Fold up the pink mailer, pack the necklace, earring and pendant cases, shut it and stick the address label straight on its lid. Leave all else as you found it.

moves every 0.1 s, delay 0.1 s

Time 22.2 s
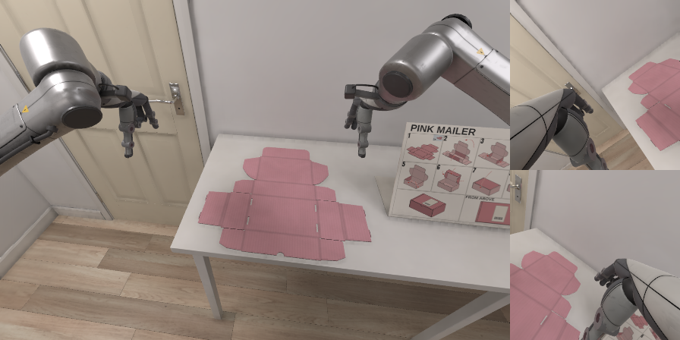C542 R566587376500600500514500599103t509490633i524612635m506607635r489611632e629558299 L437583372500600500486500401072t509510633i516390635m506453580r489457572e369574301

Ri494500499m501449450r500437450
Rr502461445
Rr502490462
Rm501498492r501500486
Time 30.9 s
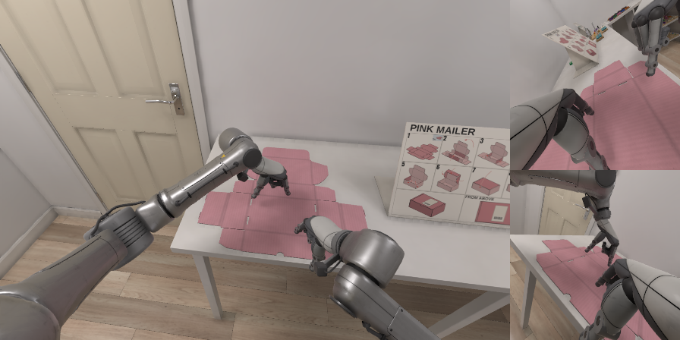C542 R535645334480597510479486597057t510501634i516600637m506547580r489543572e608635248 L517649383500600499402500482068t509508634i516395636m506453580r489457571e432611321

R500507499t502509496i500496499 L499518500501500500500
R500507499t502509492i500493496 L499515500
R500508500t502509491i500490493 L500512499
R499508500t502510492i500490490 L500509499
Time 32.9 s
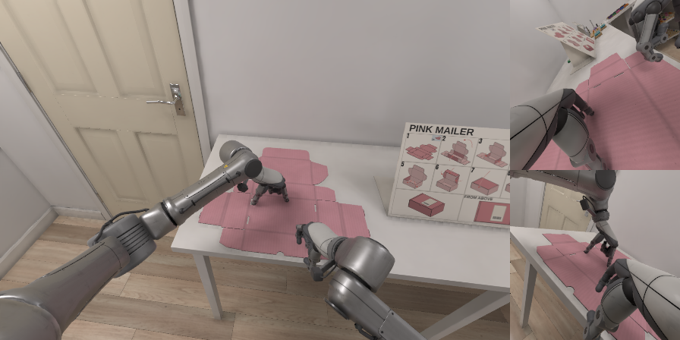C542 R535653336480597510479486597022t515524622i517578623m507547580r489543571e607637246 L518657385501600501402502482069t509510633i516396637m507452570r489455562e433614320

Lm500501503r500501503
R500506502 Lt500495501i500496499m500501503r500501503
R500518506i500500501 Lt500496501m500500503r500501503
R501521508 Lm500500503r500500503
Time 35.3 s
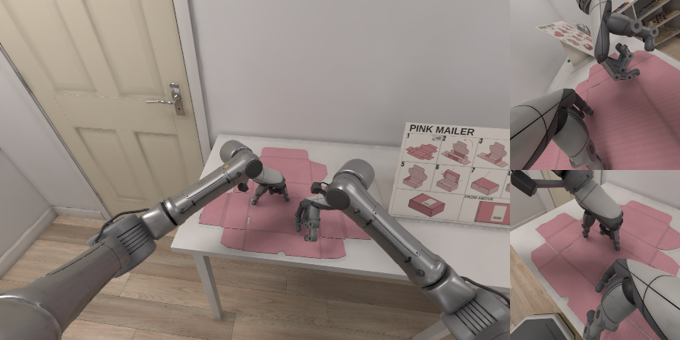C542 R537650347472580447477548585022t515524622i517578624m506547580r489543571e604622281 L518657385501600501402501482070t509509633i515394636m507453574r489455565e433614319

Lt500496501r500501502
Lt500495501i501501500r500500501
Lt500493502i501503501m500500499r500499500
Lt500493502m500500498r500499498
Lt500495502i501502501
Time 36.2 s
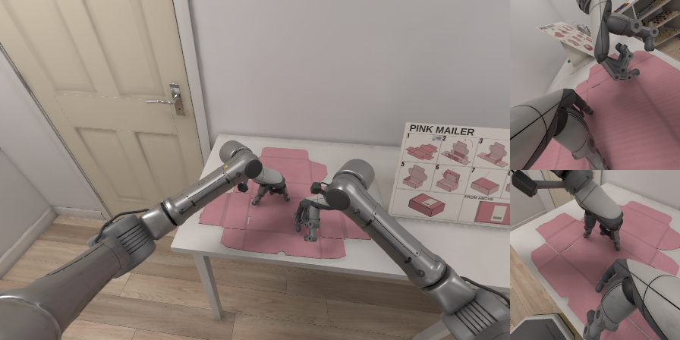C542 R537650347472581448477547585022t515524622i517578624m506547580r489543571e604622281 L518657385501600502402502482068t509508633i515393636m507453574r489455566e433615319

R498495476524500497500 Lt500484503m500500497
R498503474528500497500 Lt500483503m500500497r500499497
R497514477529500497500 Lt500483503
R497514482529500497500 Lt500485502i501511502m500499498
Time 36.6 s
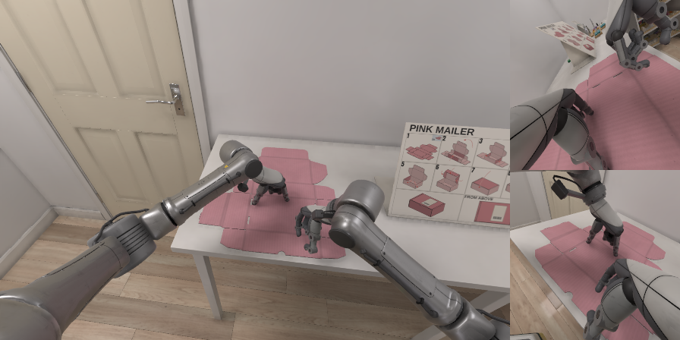C542 R536651340476595479478516596022t515524622i517578624m506547580r489543571e609631261 L518657385501600502402501482068t509508634i515394636m507452570r489454562e433614319

R497510486527500497500 Lt500487502i501508502
R499513495517500498500 Lt500489502i501506501r499499499
R500518503506500499500 Lt500491502i501503501
R500517508 Lt500493502i501501501m500500501r500500501
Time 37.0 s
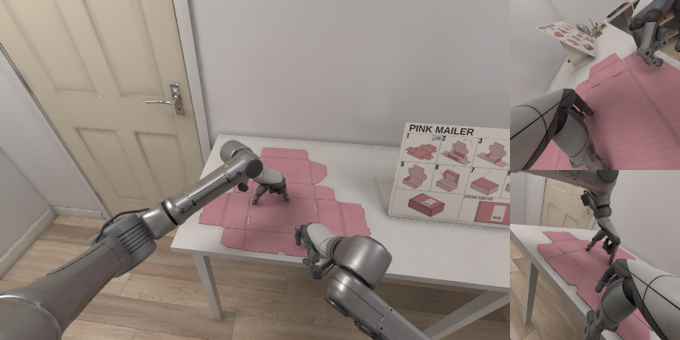C542 R535656337480598509479487597022t515524622i517578624m506547580r489543571e608636246 L518657386501600502402501482068t509508633i515395636m507452568r489454561e434614320

R500511508 Lt500495501i501500500m500501502r500501502
R501506507 Lt500496501i501499500m500501504r500502504
R502505508 Lt500495501i501501500m500501504
R502505509 Lt500495501
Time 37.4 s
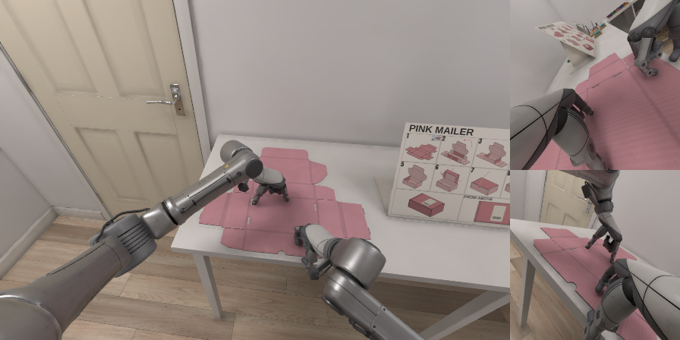C542 R535660340480598509478486597022t515524621i517578624m506547580r489543571e607637247 L518657386500600502402501482068t509508634i515394636m507452570r489454562e434614320

R501504508t500499502 Lt500495501i502501500r500500501
R501502505496500501500 Lt500497501i502501501m500500501r501500501
R502500505491500501500 Li502500501m500500502r501500502
R502495506486500502500t500502502e507488528 Lt500498500r500501503
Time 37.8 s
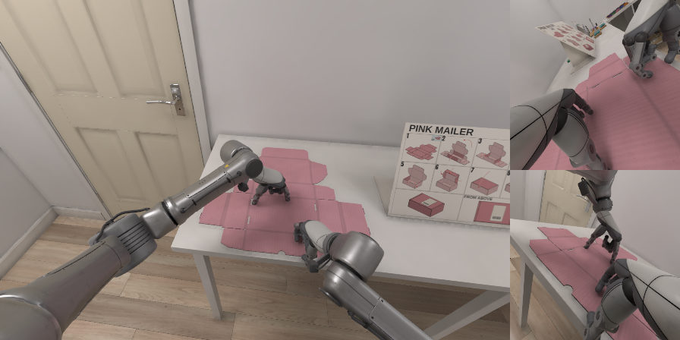C542 R536660342480598506479489597024t515522622i517578624m506547580r489543571e607636250 L518657386501600502402501482068t509507634i515393635m507453573r489455565e434614320

R502491506483500502500e507484534 Li501499500m500500503
R502489507481500502500t501504500 Lt500496501i501501501
R502488508481500502500t501505499 Lt500495501m500500501
R501487510481500502500 Lt500496501i502501500m500500499
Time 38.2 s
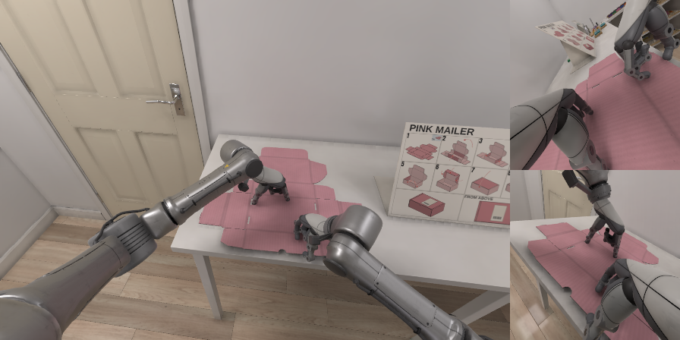C542 R536657343476596483479512597026t515521624i517578624m506547580r489543571e609630263 L518657385500600501402501482069t509508633i515393636m507453576r489456567e434614320

R501488511480500502500t501506498 Lt500497501i502500501m500500499
R501489512480499503500t501507497 Lt500498501
R501490512482499502500t502508497 Li502500501m500500501r500500501
R501493509489500501500t502509496 Lm500500502
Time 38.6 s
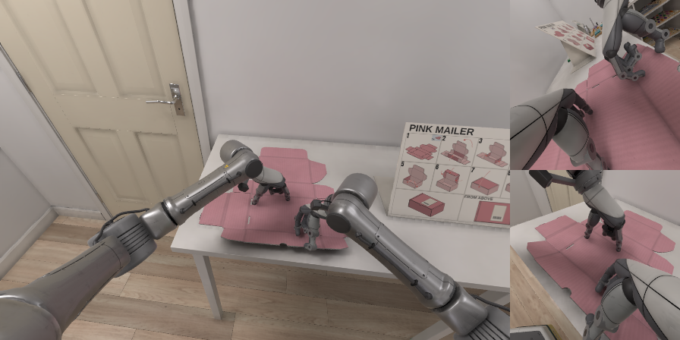C542 R536652346472584453477542588027t514520624i517578624m506547580r489543571e606622279 L518657385501600502402501482069t509508634i514392635m507453576r489456568e433614319

R500496505 Lt500499500i502500500
Rt502511496 Lr500500501
Li502499500m500500501
Rt502511497 Lr500500501
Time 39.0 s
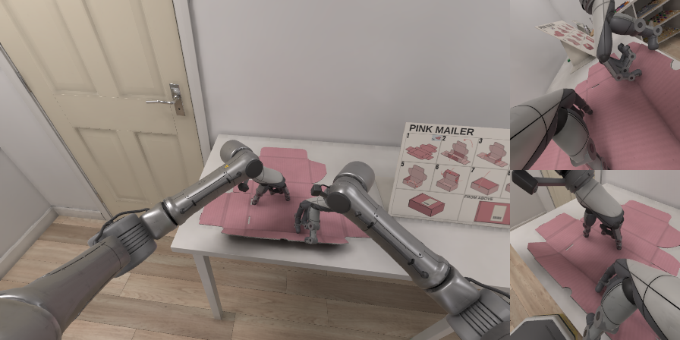C542 R536651347472581448477547585026t515521622i517578624m506547580r489543571e606621281 L518657386500600502402501482069t509508634i514392635m507453577r489456569e433614320

Rt502511497 Lm500500501
R499498501502500499500t502512497
R498494491511500498500 Lr500500501
R497492478523500497500t502512497
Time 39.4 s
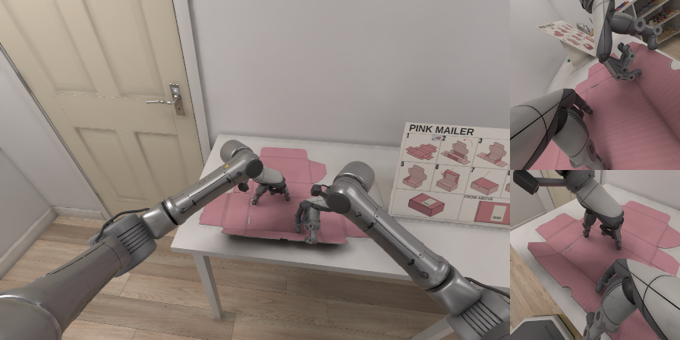C542 R537651347472582449477546586025t515521622i517578624m506547580r489543571e606621281 L518657385500600501402500482069t509508634i514392635m507453578r489456569e433614320

R496506471535500496500
R496522470542500495500t500498501
R498523481544501494500t499493503
R499515495541501494500t498492503
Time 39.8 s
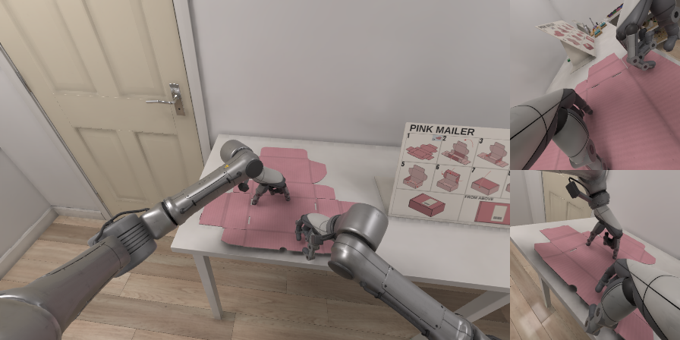C542 R536654338478597493480502598014t517532619i517578624m506547580r489544571e610632256 L518657385500600501402500482069t509508634i514392635m507453578r489456570e433614319

R500509505525501496500
R500505510
R501502514
R501500515499500500500t500498500
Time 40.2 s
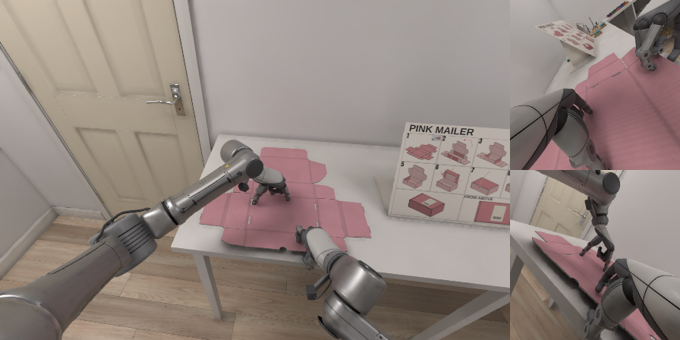C542 R536658341484594531480466592021t516525622i517578624m506547580r489543571e605639238 L518657386500600501402500482069t509508634i514391635m507453578r489456570e434614320

R502492514494500498500
R501482514488500497500
R501477519485500497500
R502477526486500497500
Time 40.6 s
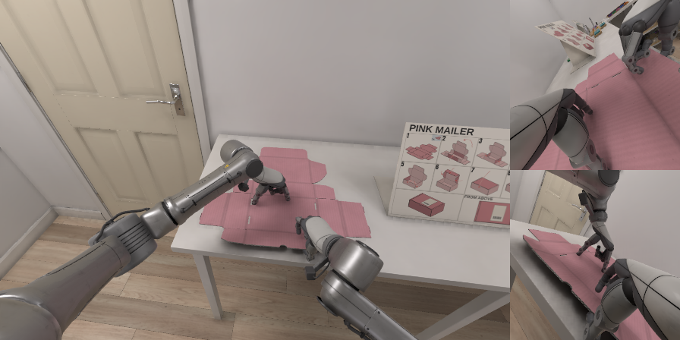C542 R537655346486596522479475595024t515522622i517578624m506547580r489543571e606636249 L518657386500600501402500482070t509508633i514391635m507453578r489456570e434614320

R504483532486500496500t501503500
R504491534487500496500t501506500
R504497532t501507500
R503503528500500500500t501508499
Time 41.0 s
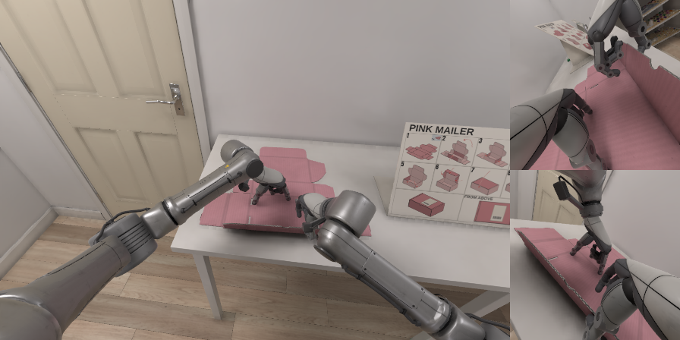C542 R538648358491600502479496598028t514519623i517578624m506547580r489543571e606628272 L518657385500600501402500482070t509508633i513390635m507453578r489456570e434614320

R503508522t502508499
R502511516502500501500t502509499e499498504
R501512509
R500513504502500500500
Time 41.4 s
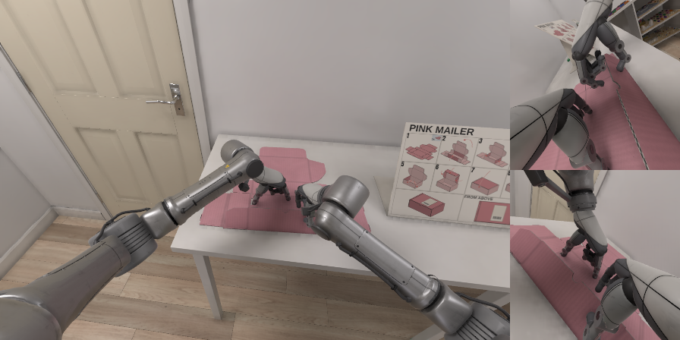C542 R539651367490600502479496598024t515522622i517578624m506547580r489543571e605625277 L518657385500600501402500482070t509508634i513390635m507453578r489456570e434614320

R499513501
R499514500t501505500
R499515501t501505501
R499515501
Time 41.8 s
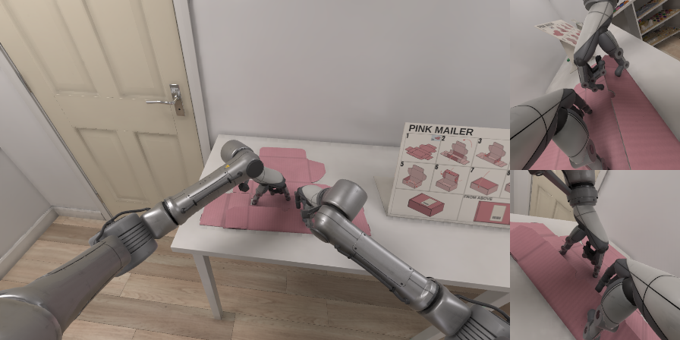C542 R540653368491599503479495598021t516525620i517578624m506547580r489543571e604626276 L518657386499600502402500482070t509508634i513390634m507453578r489456570e434614320

hold
R499514501t500503503
Rt500503504
hold
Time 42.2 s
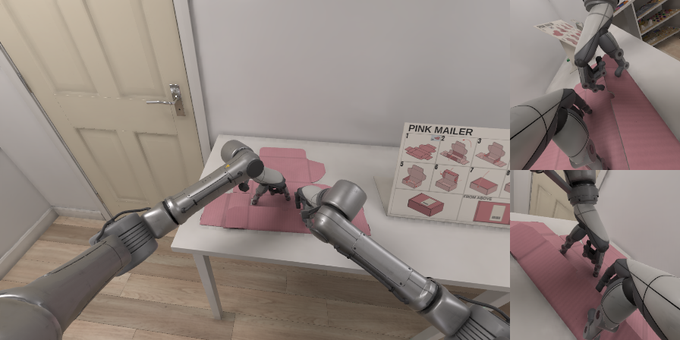C542 R540654369491600503479495598020t516526619i517578624m506547580r489543571e604626277 L518657386499600502402500482070t509508634i513390634m507453578r489456570e434614321

R499514501t500502505
R499512501
R499501498499500500500t500501505
R498491493498500500500t500501506
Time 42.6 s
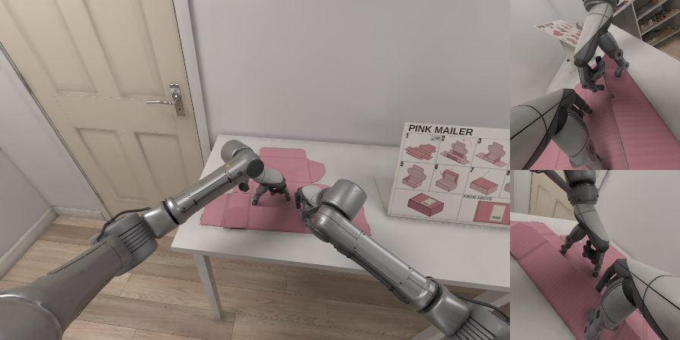C542 R540654369491600503479495598021t516526620i517578624m506547580r489543571e604626277 L518657386499600502402500482070t509508634i513390634m507453578r489456570e434614321

R500489483498500500500t500500504
R505493472497500500500t500500502
R518500468t500499500
R532507471499500499500t500499499
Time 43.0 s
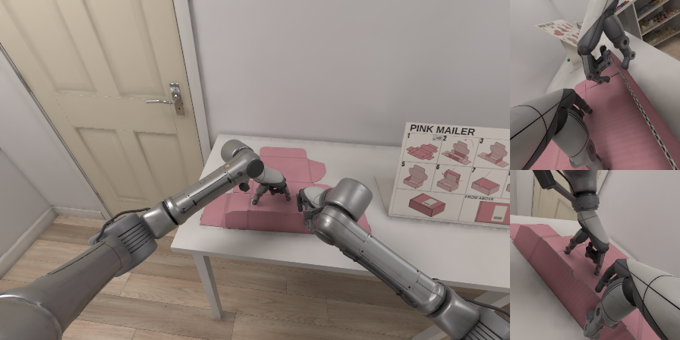C542 R540649360491600499479499598021t515526626i517578624m506547580r489543571e607626273 L518657385500600501402500481070t509508633i514390634m507453578r489456570e434614319

R546512476500503495500t500498497
R552514482501507492500t500499497
R535509490501505494500
R512504497
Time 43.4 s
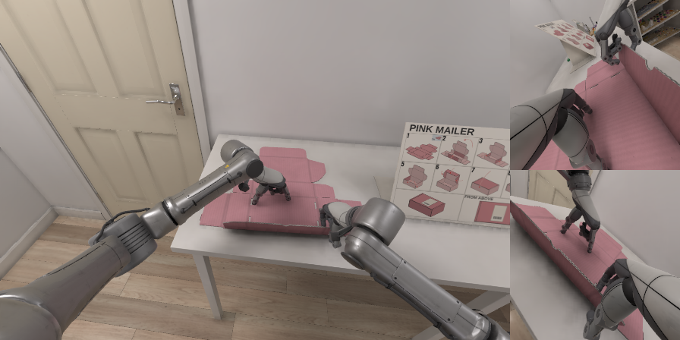C542 R559654350498600500484500599022t515524623i517578624m506547580r489543571e618626259 L518657385500600501402500482070t509508633i514390634m507453578r489456570e433614319

hold
hold
R504499523500484499500
R507497544500468499500
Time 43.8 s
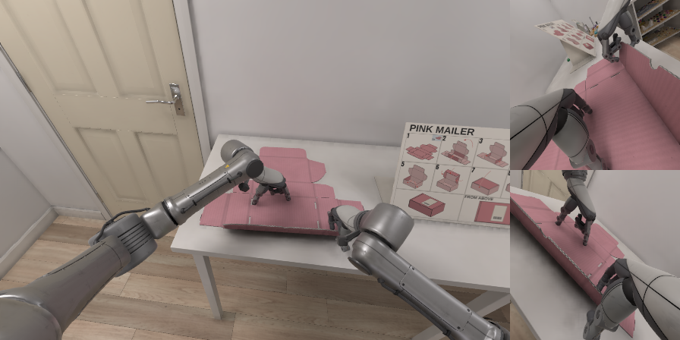C542 R562655350500600500481500598022t515524623i517578624m506547580r489543571e622622260 L518657385500600501402500482070t509508633i514390634m507453578r489456570e434614320

R499494544500463500500 Lm500500501
R486494534500462501500
R474495523499461502500
R467496515498460503500t500501499
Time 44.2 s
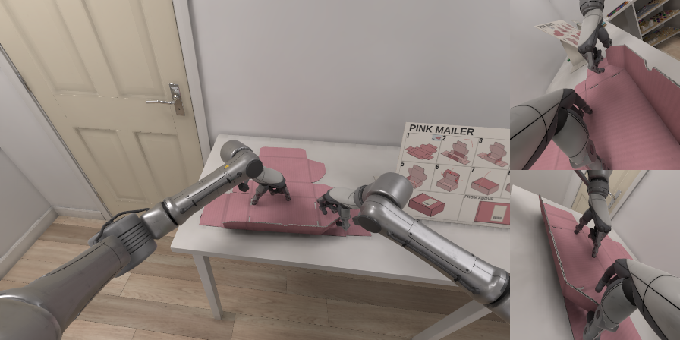C542 R561654365501600499438501578023t515523623i517578624m506547580r489543571e626609274 L517657385500600501402500482071t509508633i514390635m507453579r489456570e433614319

R463496505495460504500
R462496496492461504500
R463496488493471504500
R467497482494483503500
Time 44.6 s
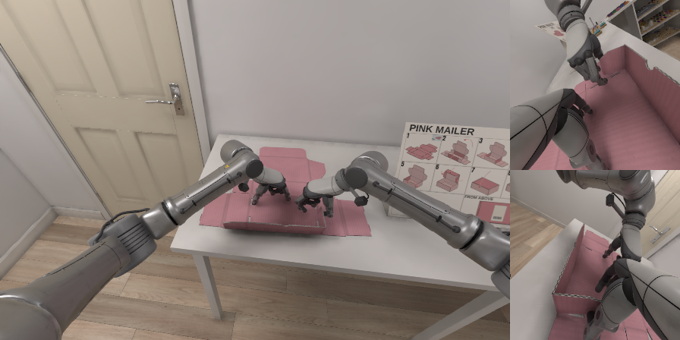C542 R545652367498600491403501524023t515523622i517578624m506547580r489543571e616597296 L518657385500600501402500482071t509509633i514390635m507453579r489456570e433614319

R474500478496492501500
R481502479
R490503487t500502500
R498499497
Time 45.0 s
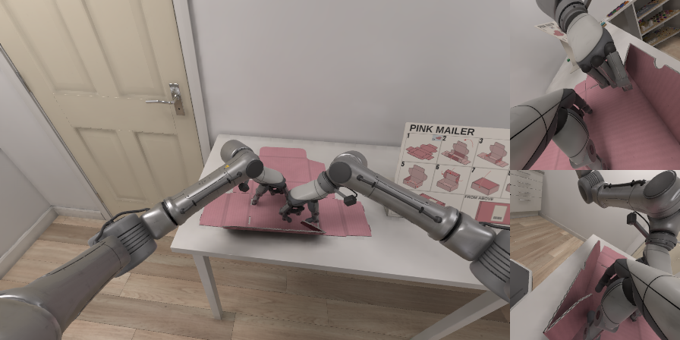C542 R535652359498599486401500514023t515523622i517578624m506547580r489543571e614599296 L518657385500600501402500482071t509508633i514390634m507453579r489456570e433614319

R507489505
R516478509
R519469502501500500500
R517465491502500500500t500500501
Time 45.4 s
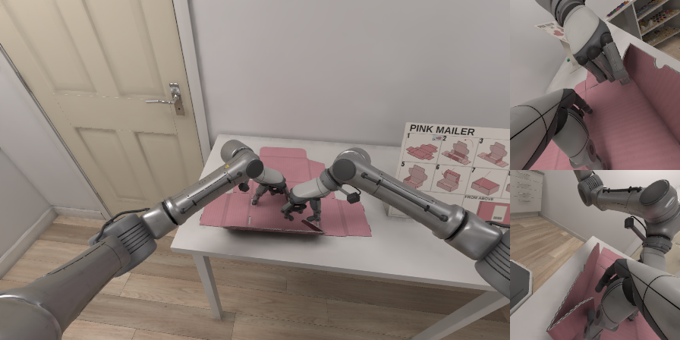C542 R538648360498599486401500514022t515525622i517578624m506547580r489543571e616596296 L518657385500600501402500482071t509508633i514390634m507453579r489456570e434614319

R506476478504499499500t500499500
R494491469505500499500t500499500
R492506467
R495516471
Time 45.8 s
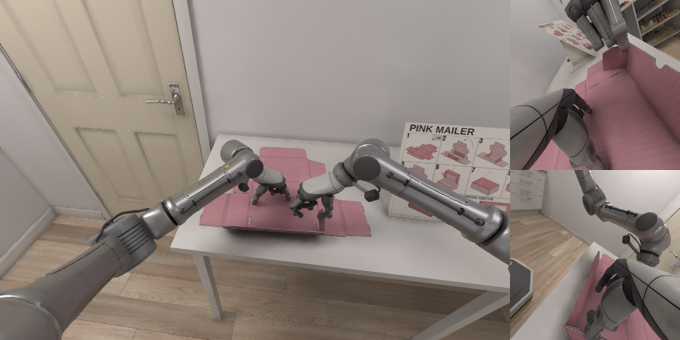C542 R541638351499600493401500514022t515524622i517578624m506547580r489543571e625593290 L518657385500600501402500482071t509508633i514390634m507453579r489456570e433614319

R498522487
R500522505
R501514522500499500500
R501501529
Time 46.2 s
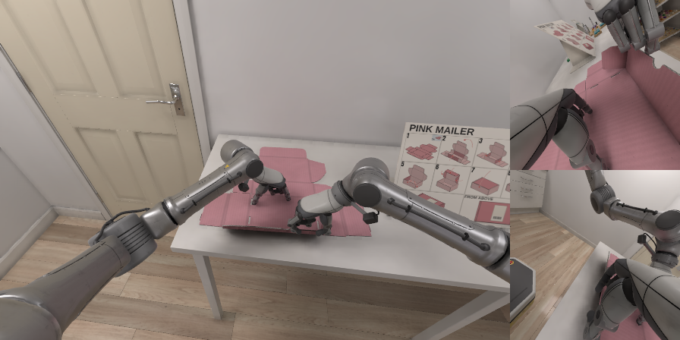C542 R540646346499600493401500514022t515524622i517578624m506547580r489543571e626598286 L518657385500600501402500482071t509508633i514390634m507453579r489456570e433614319

R500482519 L497510498
R502469506 L496508497
R514475506 L495507495499501500500
R527488510 L492507492499502500500
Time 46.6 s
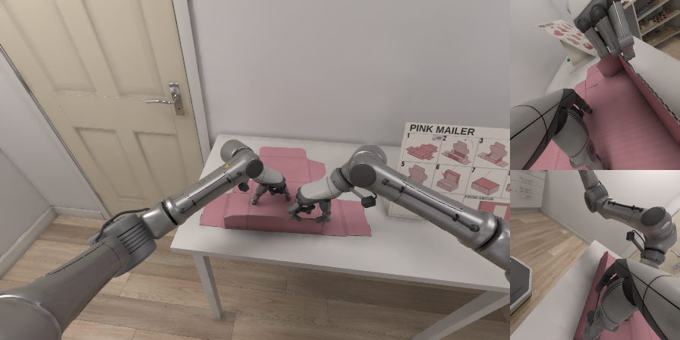C542 R542639353499600493401500513022t515524622i517578624m506547580r489543571e625592290 L517657385499600501402500482070t509507634i514389634m507453579r489456570e433614319

R532495512 L488507489499503499500
R531498514500501500500 L485507488499504499500
R523505519499504502500 L483507487499504499500
R516514525498506504500 L483507487499504499500
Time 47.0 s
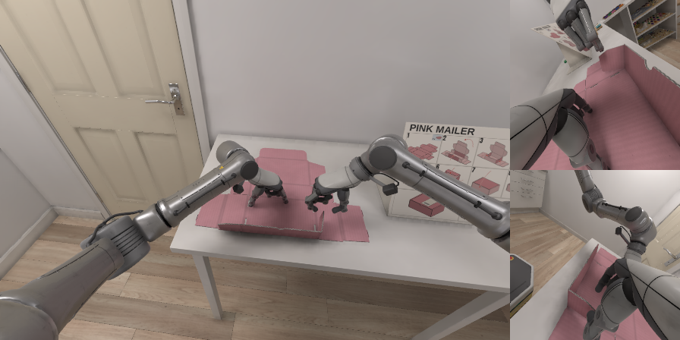C542 R554637358498600493401499514022t515524622i517578624m506547580r489543571e627589289 L514657382499600501401499486070t509507634i515388634m507453579r489456570e429615317

R511519528498507504500 L484507488499504499500
R510520528498508504500 L487508490499503499500
R510520528498509505500 L492509494499502499500
R510520528499509505500 L497511498
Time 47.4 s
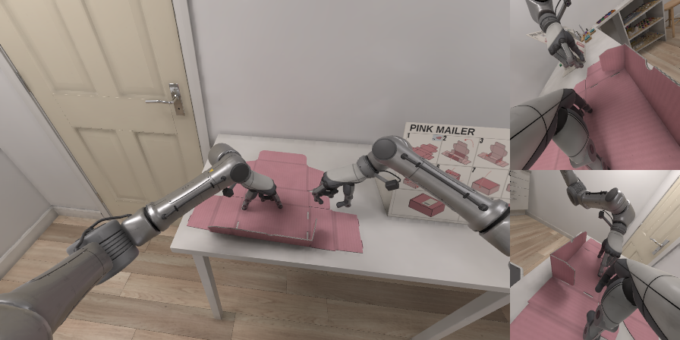C542 R560644370491599490403493524022t515524622i517578624m506547580r489543571e623592292 L509657378499600501400499491070t509507634i515388634m507453579r489456570e423616315

R509520528499509505500 L498513499
R508519527499508504500 L498514499
R505512518499505502500 L497514499
hold
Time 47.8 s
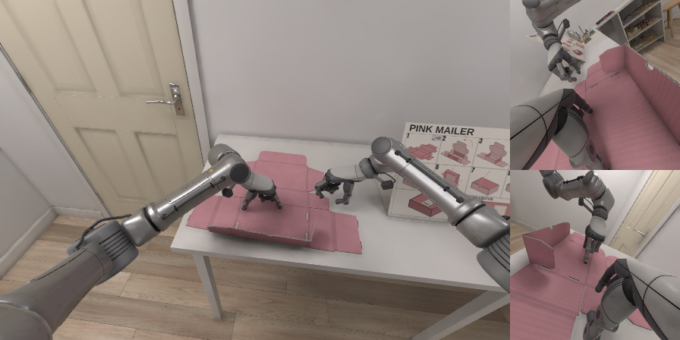C542 R565653383481598489408486537022t515524622i517578624m506547580r489543571e615596298 L509657378500600502400500492071t509508633i515389634m507453579r489456570e424616316

R499501501
hold
R499502500
R497510500 L496515499
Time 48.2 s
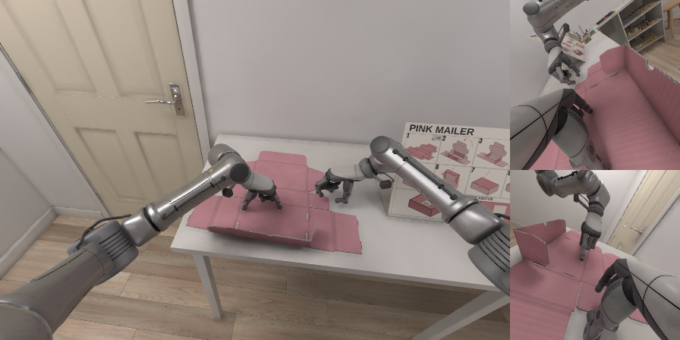C542 R565654384480597489409486538022t515524622i517578624m506547580r489543571e613596299 L509657378500600501400500492071t509509633i515389635m507453579r489456570e424616316

R495518500 L497516499
R493516500
R493510502 L496517499
R492505502
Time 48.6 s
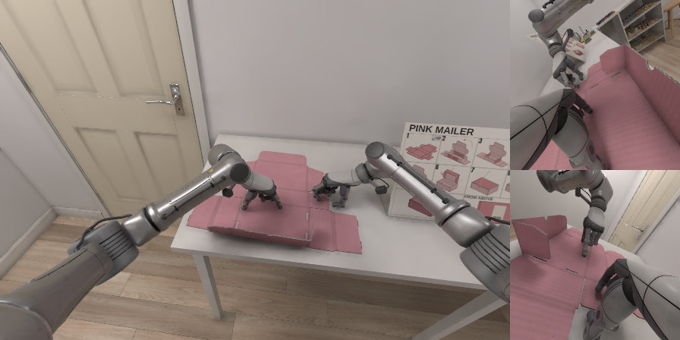C542 R564659384480597489409486538022t515524622i517578624m506547580r489543571e611598300 L509657378500600501400500491071t509509633i515390635m507453579r489456570e424616316

R491504502
R491504502
R493504502500500500500t500500502
R494502501500500496500t500502502
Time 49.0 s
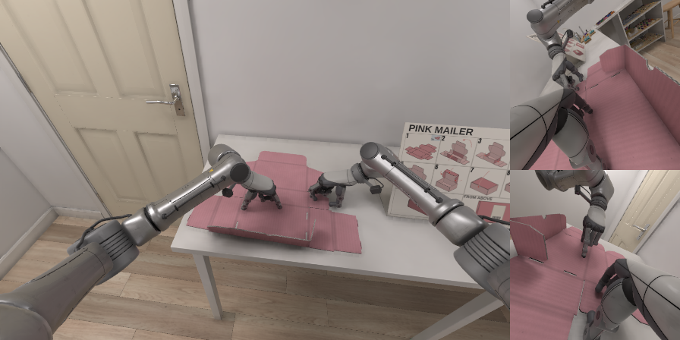C542 R561660385481598489409487538024t515522621i517578624m506547580r489543571e609598301 L509657379500600502400500491071t509509633i515389635m507453579r489456570e424616317

R494499501499500492500
R494495501497500487500t501505502e499487509
R493492501496500483500e497482513
R491489502497500481500t501507500
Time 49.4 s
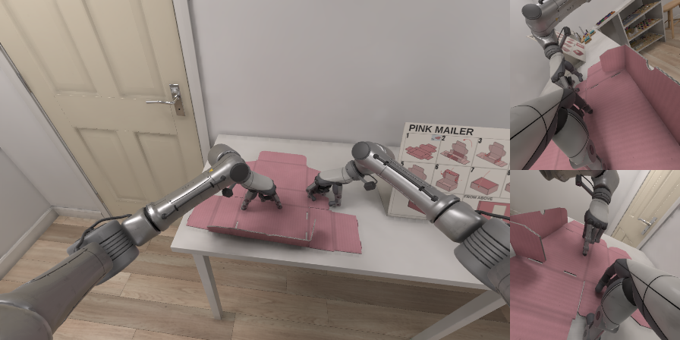C542 R560659385493599487408499538026t515520624i517578624m506547580r489543571e609595303 L509657379500600501400500491071t509509633i515390635m507453579r489456570e424616316

R490489502497500481500t501507499
R489490503497500481500t502508498
R487491503496500481500t502509497
R486492503496500481500
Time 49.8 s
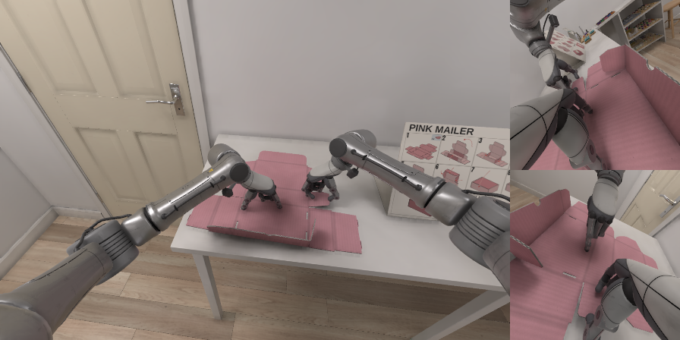C542 R558655386521596482411527538026t514520625i517578624m506547580r489543571e605588309 L509657379500600502400500491071t509509633i515390635m507453579r489456570e424616316

R486493503497500482500t502510496
R490496502498500488500t502511496
Rt502512496
R497501501t502513497
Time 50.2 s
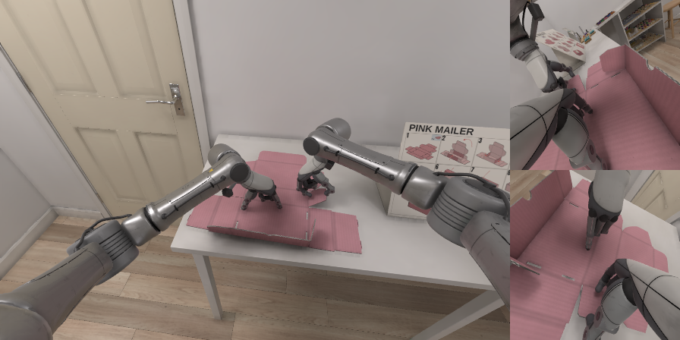C542 R556651386544587477421550536026t515520622i517578624m506547580r489543571e595583316 L509657379500600502400500491071t509509633i515389635m507453579r489456570e424616317

Rt502513497
R498501501501500502500t503514497
R508496499502500512500
R520494497504500524500t503515498
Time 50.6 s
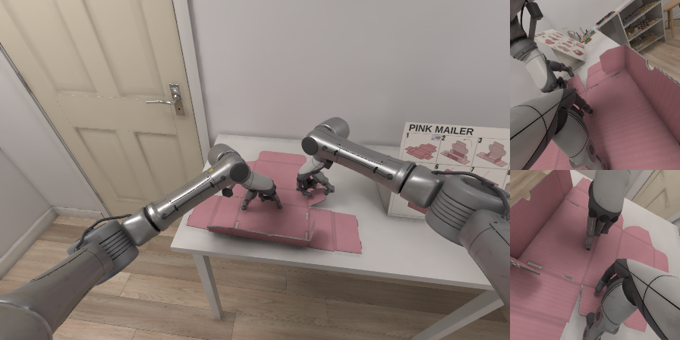C542 R556650386541588478419547536025t515522622i517578624m506547580r489543571e599584314 L509657379500600502400500491071t509509633i515389635m507453579r489456570e424616317

R529507495506500535500
R530522495509501541500t500499501
R518523500518504537500t498491502
R504517505525507529500t498490502 L496517499
